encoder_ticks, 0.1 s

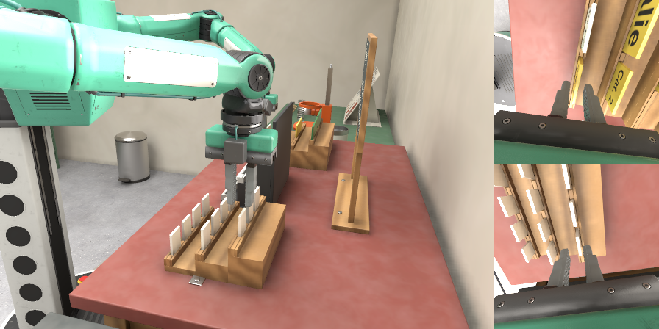R joints 116 80 -123 113 -89 82 -39, 474 -467 938, -1 -1 -100, 94 -33 -1, 20. L joints 97 35 -111 102 -88 72 -43, 573 145 886, 0 0 -100, 94 -34 0, 20. Torso joints 613. Base. Camera 436 -1063 1223, 8 93 -35, 100 -8 2
3368,2959,651,3337,1036,2986,1609,20,3150,2442,789,3211,1046,2869,1554,20,613,0,0,2048

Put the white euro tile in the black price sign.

3368,2959,651,3337,1036,2986,1609,20,3135,2439,783,3206,1032,2857,1554,20,613,0,0,2048
